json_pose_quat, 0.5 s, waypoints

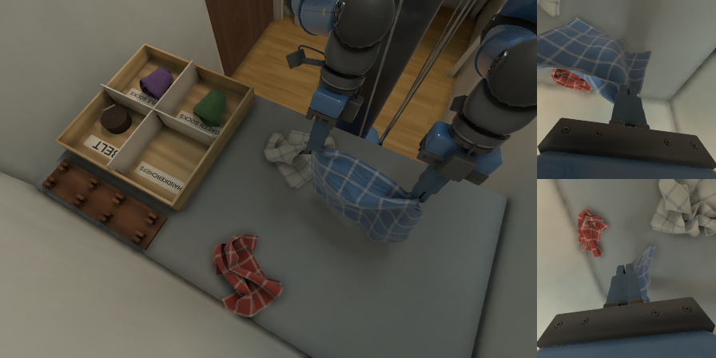R 402 -18 269, 39 0 -92, -92 1 -39, 2. L 403 189 268, 38 0 -92, 0 100 0, 2. Base. Camera 665 47 731, -31 -22 -93, -49 87 -4
{"right": {"position": [0.402, -0.018, 0.269], "rotation": [0.138, -0.691, 0.695, -0.140], "gripper": 0.002}, "left": {"position": [0.403, 0.189, 0.268], "rotation": [0.195, 0.000, 0.981, 0.000], "gripper": 0.002}, "base": [0.000, 0.000, 0.000]}

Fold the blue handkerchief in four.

{"right": {"position": [0.426, -0.018, 0.256], "rotation": [0.115, -0.698, 0.697, -0.119], "gripper": 0.000}, "left": {"position": [0.427, 0.192, 0.244], "rotation": [0.156, -0.001, 0.988, -0.001], "gripper": 0.000}}
